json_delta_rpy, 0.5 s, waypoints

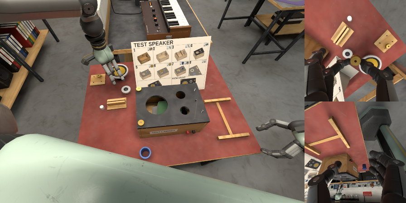R 363 -370 964, -6 57 -82, -99 -11 0, 70, tips 0 -45 145, 23 44 147, 0 43 147, -23 43 147. L 543 341 983, 0 2 -100, 55 84 1, 19, tips 0 20 144, 23 -78 144, 0 -17 145, -23 -86 142. Base. Camera 122 15 1473, 52 12 -85, 23 -97 0

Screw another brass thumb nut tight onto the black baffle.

{"right": {"position": {"x": -0.1, "y": -0.3, "z": -0.1}, "rotation": {"roll": 0.1, "pitch": 0.0, "yaw": 0.0}, "thumb": {"thumb_x": 0.0, "thumb_y": 0.0, "thumb_z": 0.5}, "index": {"index_x": 0.0, "index_y": -0.3, "index_z": 0.0}, "middle": {"middle_x": 0.0, "middle_y": 0.1, "middle_z": 0.0}, "ring": {"ring_x": 0.0, "ring_y": 0.5, "ring_z": 0.0}}, "left": {"position": {"x": -39.4, "y": -125.5, "z": 30.7}, "rotation": {"roll": -0.6, "pitch": -0.3, "yaw": 33.7}, "grip": 0.04, "thumb": {"thumb_x": 0.0, "thumb_y": -18.6, "thumb_z": -7.8}, "index": {"index_x": 0.0, "index_y": -0.1, "index_z": -0.1}, "middle": {"middle_x": 0.0, "middle_y": 27.7, "middle_z": -13.1}, "ring": {"ring_x": 0.0, "ring_y": -2.4, "ring_z": -1.6}}, "base": {"forward": 0.0, "left": -0.1, "turn_left": 0.0}}
